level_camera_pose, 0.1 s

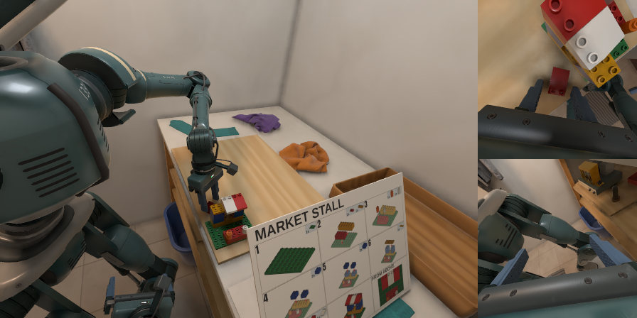R -199 580 282, -42 42 80, 89 35 28, 110. L -49 515 500, 13 99 -8, -48 -1 -88, 50. Base. Camera 1361, 5 57 82, 100 -8 0
R450645320458542580589535528110 L488629375513599492452499412050 B500500500

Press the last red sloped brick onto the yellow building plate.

L488632375514599492452499412050
